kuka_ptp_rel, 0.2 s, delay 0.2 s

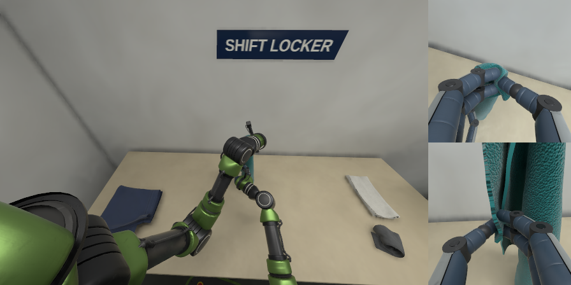R joints -16 0 105 64 -47 36, 636 14 1043, 94 29 -18, 29 -96 0, 0, tips 0 -7 146, 12 4 147, -12 4 147. L joints -27 25 120 7 -70 123, 660 -17 1231, 82 7 -57, 28 -92 28, 0, tips 0 6 142, 12 -8 144, -12 -8 144. Torso joints 664. Base. Head 15 42. Camera 115 21 1676, 72 19 -67, 26 -97 0

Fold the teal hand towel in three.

R: PTP_REL {A1 0.11, A2 0.07, A3 0.25, A4 -0.20, A5 -0.25, A6 0.34}
L: PTP_REL {A1 0.10, A2 0.20, A3 0.01, A4 0.09, A5 -0.23, A6 -0.02}
SET_torso({t1 17.8})
